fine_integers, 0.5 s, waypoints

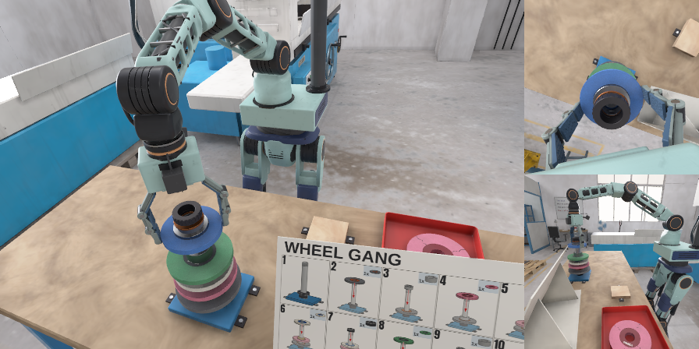R 679 62 231, 0 -1 -100, -62 79 -1, 118. Base. Camera 1015 385 662, -73 -34 -59, -36 93 -9
67936,6153,23082,-10272,29681,-165,11828,0,0,0

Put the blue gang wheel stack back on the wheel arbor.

67884,6203,20206,-10295,29697,-141,10874,0,-1,1
